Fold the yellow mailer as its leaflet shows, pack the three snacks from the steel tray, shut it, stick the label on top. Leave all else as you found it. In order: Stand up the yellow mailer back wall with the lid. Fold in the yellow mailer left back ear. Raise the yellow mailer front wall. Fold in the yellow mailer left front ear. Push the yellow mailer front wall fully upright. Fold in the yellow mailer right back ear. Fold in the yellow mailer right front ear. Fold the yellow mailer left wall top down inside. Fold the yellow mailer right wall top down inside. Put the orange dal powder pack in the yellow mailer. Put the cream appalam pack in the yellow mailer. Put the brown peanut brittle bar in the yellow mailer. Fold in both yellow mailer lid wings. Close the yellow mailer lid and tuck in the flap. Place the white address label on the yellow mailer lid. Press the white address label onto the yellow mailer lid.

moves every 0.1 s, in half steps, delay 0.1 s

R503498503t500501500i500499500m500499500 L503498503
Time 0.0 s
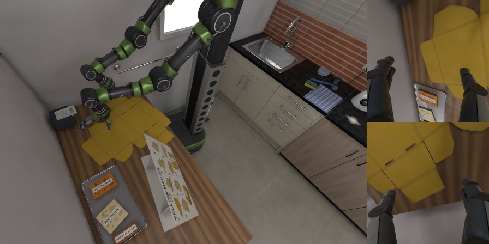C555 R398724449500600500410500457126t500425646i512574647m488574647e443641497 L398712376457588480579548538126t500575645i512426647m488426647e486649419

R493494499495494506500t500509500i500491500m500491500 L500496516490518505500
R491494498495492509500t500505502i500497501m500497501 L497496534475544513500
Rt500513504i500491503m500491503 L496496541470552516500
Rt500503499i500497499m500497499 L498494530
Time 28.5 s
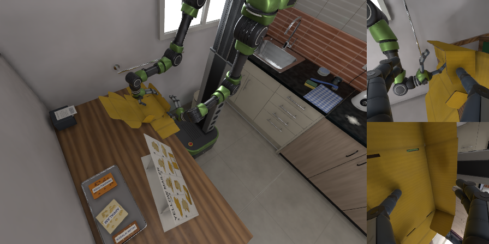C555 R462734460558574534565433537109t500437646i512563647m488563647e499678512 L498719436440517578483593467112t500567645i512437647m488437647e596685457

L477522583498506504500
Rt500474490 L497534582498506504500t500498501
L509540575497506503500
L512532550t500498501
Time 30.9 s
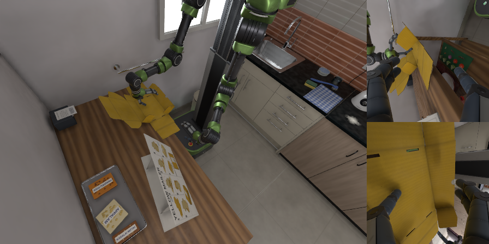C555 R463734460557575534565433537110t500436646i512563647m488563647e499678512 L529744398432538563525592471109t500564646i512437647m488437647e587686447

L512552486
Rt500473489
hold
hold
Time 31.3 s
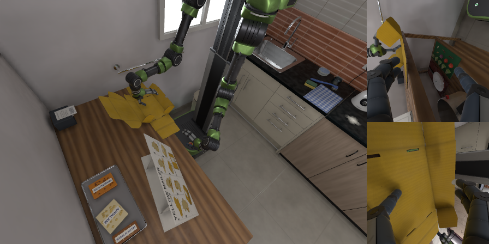C555 R462734460557575534565433537109t500436646i512563647m488563647e499678512 L532757394432540561530591473109t500564646i512437647m488437647e585685442

hold
hold
L491530505
L485554510
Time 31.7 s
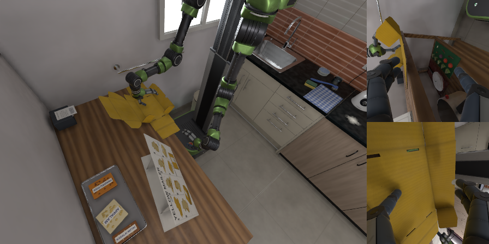C555 R462734460557575534565433537109t500436646i512563647m488563647e499678512 L532757394432541561530591472109t500564646i512437647m488437647e585685442

L475566523
L464554534
Rt500472488 L453532550
L451508557
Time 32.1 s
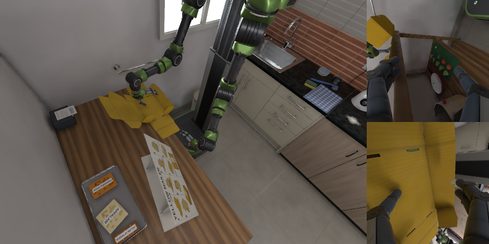C555 R462734460557575534565433537109t500436646i512563647m488563647e499678512 L527767398432541561530591472109t500564646i512437647m488437647e584685440

L464466544496502495500
L478426523494504492500
L486400508490506490500
L487390506487506490500
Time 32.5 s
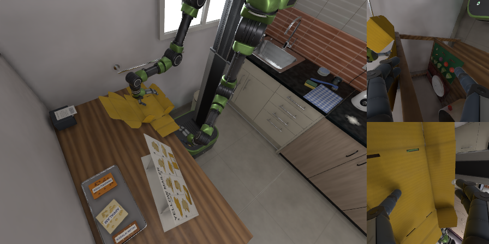C555 R463734460557575534565433537110t500436646i512563647m488563647e499678512 L522760405434544561532590470109t500564646i512437647m488437647e586686447

L479390512482506487500
Rt500472488 L468392518475506484500
L455400524467508485500m500498500
L442410526465512485500
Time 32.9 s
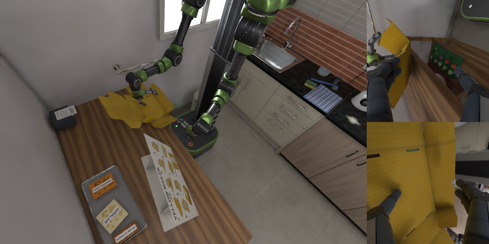C555 R463734460557575534565433537110t500436645i512563647m488563647e499678512 L519742407441557556539582457108t500564646i512438647m488438647e591685454

L429416526463514486500m500499500
L420424528463514486500i500498500
L411436530464510488500
L405452532466506489500
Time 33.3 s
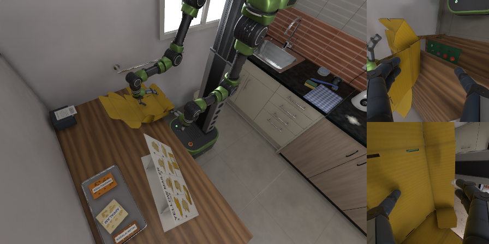C555 R463734460557575534565433537110t500436645i512563647m488563647e499678512 L508728411450574546541566437109t500564646i512438647m488437647e593685454

L401462536467504491500
Rt500473489 L409468530470502491500
L454476501477500493500
L507484464484498493500
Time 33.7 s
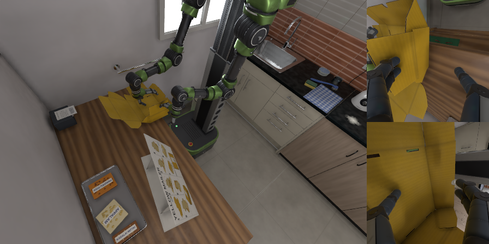C555 R463734460557575534565433537110t500436645i512563647m488563647e499678512 L493721416456584531543550425109t500564646i512437647m488437647e586686448

L548490436487498493500
L562494424487496490500
L561498423483496488500i500499499
L553496432479496483500
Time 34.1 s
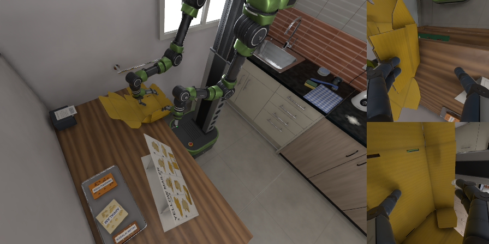C555 R463734460557575534565433537110t500436645i512563647m488563647e499678512 L500719406459588523546542422109t500564646i512437647m488437647e586686448

L525464470470504478500
L494430518460516473500i500501500
Rt500473489 L464416567460536473500
L451428596469554474500
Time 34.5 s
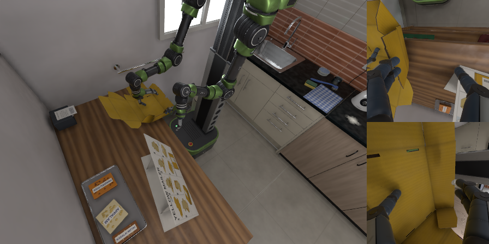C555 R462734460557575534565433537110t500436645i512563647m488563647e499678512 L504712402472596507547521414109t500564646i512437646m488437647e585686448

L445460613485574478500
L441486619499586480500i500499500
L441504619509592482500
L442510613513594482500
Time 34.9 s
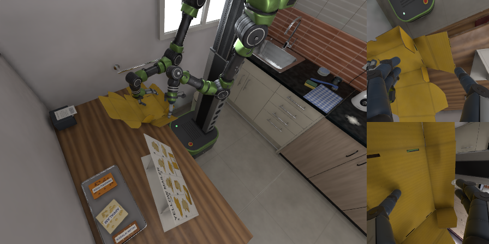C555 R462734460557575534565433537110t500436645i512563647m488563647e499678512 L496705421487599507508508401109t500564646i512438646m488437647e579685447

L447518607519594482500
Rt500474490 L452526597526594482500
L461538583536592481500
L474554573540586483500
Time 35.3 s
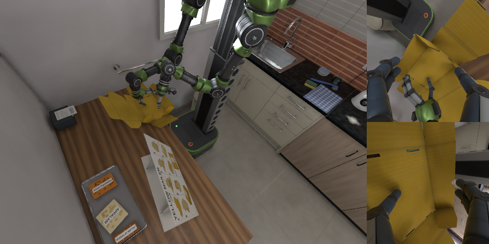C555 R462734460557575534565433537110t500436645i512563647m488563647e499678512 L488708439506598520456520412109t500564646i512437646m488437647e572684448

L501588568521566501500
L528624567496542521500
L539654556483520529500
Rt500472489 L532656533483508527500
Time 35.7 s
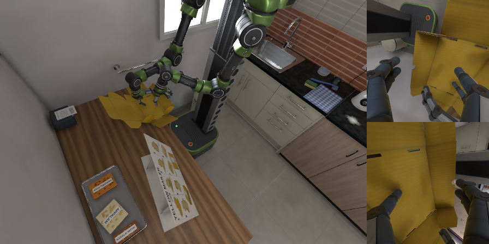C555 R462734460557575534565433537108t500437646i512563647m488563647e499678512 L488724451514596523428526436109t500564646i512437646m488437647e574685448

L504612505493502513500
Rt500473489 L478558482501500504500
L458514470507498497500
L454500465511500491500
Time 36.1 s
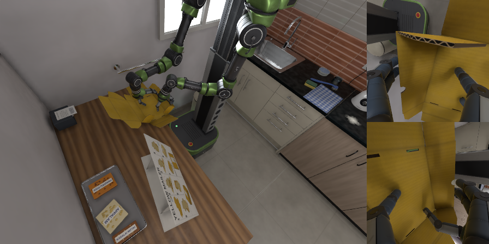C555 R463734460557575534565434537110t500436646i512563647m488563647e499678512 L489741452507598518424517437109t500564646i512437646m488437647e585686449

L457494465515500483500m500501500
L457490465518502478500
Rt500474489 L461490467521502475500m500506501
L466492471523504474500i500504502
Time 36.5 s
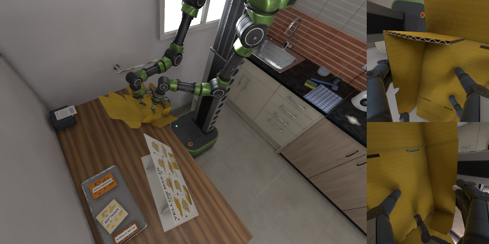C555 R463734460557575534565434537110t500435646i512563647m488563647e499678512 L483739447517595527427530439113t500564646i512434646m488433645e573685448

L479498481516504482500i500504502m500506502
L490506490510502490500i500503501
L497514497i500501500m500504501
L500520500t500502500
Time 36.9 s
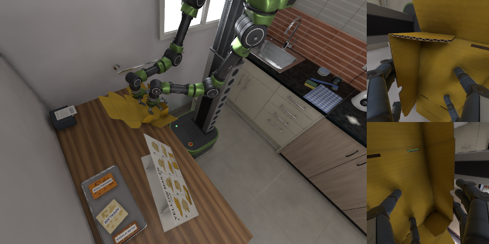C555 R462734460557575534565433537109t500436646i512563647m488563647e499678512 L479738444526590535429542443108t500562646i512438647m488437647e562682446

L500520500i500499500
hold
Lt500504499
Lt500505499i500501500
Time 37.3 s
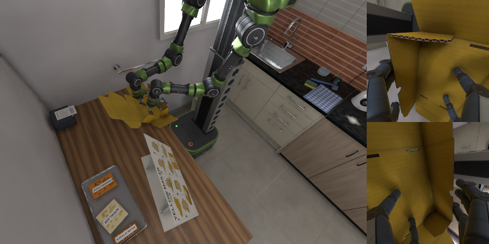C555 R463734460557575534565434537111t500435645i512563647m488563647e499678512 L479739444524591534429540443107t500561646i512436647m488437646e562682446

Lt500506499
R500520503 Lt500507499
R500516503t500475490 Lt500508499
R503512500 L503518497m500504502
R510510487 L512518483t500509499
R519512469t500477490 L522518467t500510498i500502500
R528514452t500479491 L532518454
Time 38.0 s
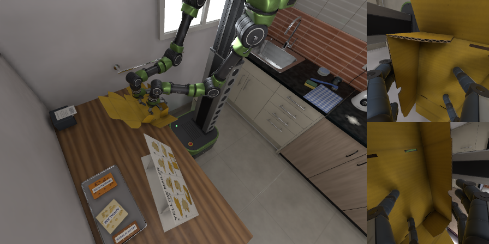C555 R463734460558574534565433536114t500432644i512563647m488563647e499678512 L479738443524591534428540443107t500561647i512436647m488437647e563682446

R533514448 L537520447t500510497i500501500
R529516459t500484493 L531520459i500499500m500503500
Rt500487495 L523520474i500499500m500502500
Rt500490496 Lt500504499
